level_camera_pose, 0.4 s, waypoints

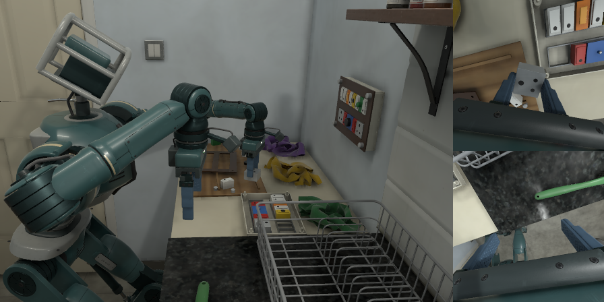R -64 368 678, 0 100 0, -6 0 -100, 110. L 100 516 1157, -1 100 0, -37 0 -93, 43. Base. Camera 617, 1 36 93, 100 -2 0
R484592419500600500494500400110 L525629539499600500463500407043 B500500500

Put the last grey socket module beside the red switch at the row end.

L527629526500600500408500460033
